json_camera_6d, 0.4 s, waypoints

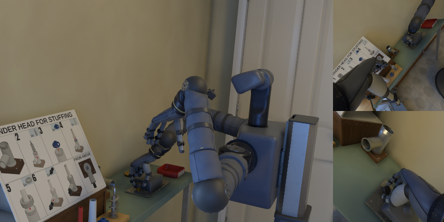R -113 297 1729, -6 98 18, -98 -9 16, 14, tips 16 26 124, 16 67 125, 7 43 67, -9 41 60, -21 40 54. L 4 106 1321, -7 98 19, 71 18 -68, 96, tips 15 12 123, 21 -106 124, 4 -106 125, -13 -107 122, -28 -104 102. Base. Camera 669, 7 -98 -19
{"right": {"position": [-0.113, 0.297, 1.729], "rotation": [-0.177, 0.163, -0.971, -0.982, -0.089, 0.164], "gripper": 0.014, "thumb": [0.016, 0.026, 0.124], "index": [0.016, 0.067, 0.125], "middle": [0.007, 0.043, 0.067], "ring": [-0.009, 0.041, 0.060], "little": [-0.021, 0.040, 0.054]}, "left": {"position": [0.004, 0.106, 1.321], "rotation": [0.702, -0.088, 0.707, 0.709, 0.180, -0.682], "gripper": 0.096, "thumb": [0.015, 0.012, 0.123], "index": [0.021, -0.106, 0.124], "middle": [0.004, -0.106, 0.125], "ring": [-0.013, -0.107, 0.122], "little": [-0.028, -0.104, 0.102]}, "base": [0.000, 0.000, 0.000]}

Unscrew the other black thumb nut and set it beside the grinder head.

{"right": {"position": [-0.114, 0.297, 1.728], "rotation": [-0.885, 0.025, -0.465, -0.461, -0.187, 0.867], "gripper": 0.012, "thumb": [0.015, 0.026, 0.124], "index": [0.016, 0.067, 0.125], "middle": [0.006, 0.043, 0.070], "ring": [-0.009, 0.041, 0.062], "little": [-0.021, 0.040, 0.057]}, "left": {"position": [0.004, 0.106, 1.321], "rotation": [0.702, -0.088, 0.706, 0.709, 0.181, -0.682], "gripper": 0.096, "thumb": [0.015, 0.012, 0.123], "index": [0.021, -0.106, 0.124], "middle": [0.004, -0.106, 0.125], "ring": [-0.013, -0.107, 0.122], "little": [-0.028, -0.104, 0.102]}, "base": [0.000, 0.000, 0.000]}
